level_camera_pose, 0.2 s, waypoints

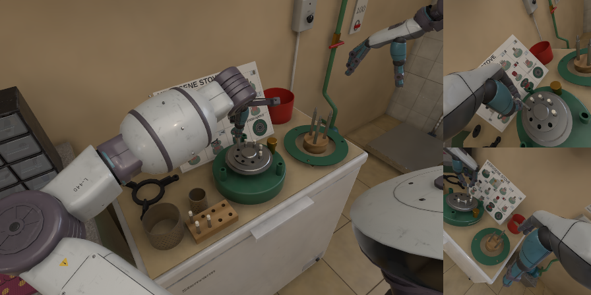R 441 397 753, 1 100 -1, -75 1 66, 119, tips 21 -14 152, 30 130 154, 6 130 155. L 22 513 661, -1 100 8, 6 8 -100, 0, tips 22 -46 153, 25 -71 154, 9 -56 79. Camera 720, -4 66 75, 100 5 0
R610599438501600499425501566119t500500500i500500500m500500500 L505628415499600508506508400000t500500500i500500500m500500500

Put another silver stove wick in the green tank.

L505630415499600508506508400001t502490497i501509497m500501500
